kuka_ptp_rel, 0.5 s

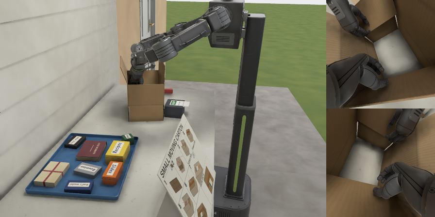R joints 64 1 -84 44 78 -65 -48, 556 13 173, -1 -39 -92, 2 92 -39, 21, tips 13 24 104, 17 57 105, 3 58 106, -11 58 102, -23 59 92. L joints 59 46 -86 93 66 -59 1, 476 194 173, -25 30 -92, -60 70 39, 21, tips 13 -24 104, 18 -58 105, 3 -57 106, -10 -58 102, -23 -60 92. Torso joints 893. Base. Camera -70 1667 746, 25 -88 -40, -96 -27 1

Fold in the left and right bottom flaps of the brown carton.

R: PTP_REL {A1 -0.30, A2 2.63, A3 1.84, A4 5.49, A5 1.06, A6 0.90, A7 1.32}
R: GRIP(27.4)
R: SET_thumb({thumb_x -0.8, thumb_y -3.4, thumb_z 0.2})
L: PTP_REL {A1 -0.22, A2 1.20, A3 1.25, A4 2.73, A5 -0.62, A6 2.22, A7 1.21}
L: GRIP(28.2)
L: SET_thumb({thumb_x -1.2, thumb_y 3.3, thumb_z 0.2})
